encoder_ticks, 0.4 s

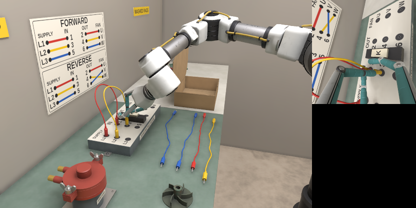R joints 104 30 -109 103 -137 89 109, 697 -173 104, 69 -40 -60, -52 30 -80, 33, tips 0 28 181, 17 9 199, -18 10 200. Torso joints 288. Base. Camera 313 638 514, 27 -88 -40, -96 -29 0
3235,2389,812,3217,488,3065,3284,33,0,28,181,17,9,199,-18,10,200,288,0,0,2048

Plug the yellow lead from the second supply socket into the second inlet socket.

3220,2385,807,3209,475,3058,3290,32,0,28,181,17,9,199,-18,9,199,288,0,0,2048
